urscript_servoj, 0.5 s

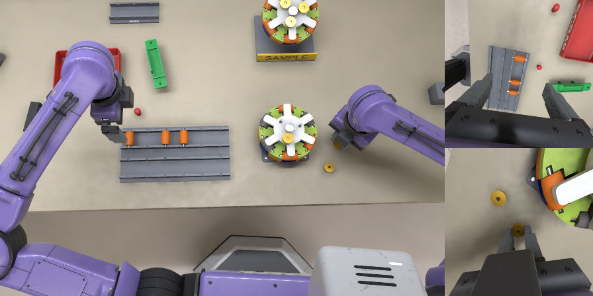R joints 83 48 101 113 -50 -121 -32, 452 -152 32, 0 0 -100, 65 76 0, 23. L joints 145 72 55 107 -24 -129 -7, 438 365 175, 0 0 -100, 100 7 0, 94. Torso joints 581. Base. Camera 142 132 963, 29 1 -96, 4 -100 0
servoj([1.4544, 0.8296, 1.7682, 1.9802, -0.8776, -2.1121, -0.5660]) # right
rq_move(192) # right
servoj([2.5264, 1.2558, 0.9662, 1.8660, -0.4139, -2.2513, -0.1259]) # left
rq_move(0) # left
set_torso([0.581])
set_base([0.000, 0.000, 0.0000])

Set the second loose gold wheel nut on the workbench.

servoj([1.4215, 0.8333, 1.7609, 1.9846, -0.9313, -2.0770, -0.5893]) # right
rq_move(213) # right
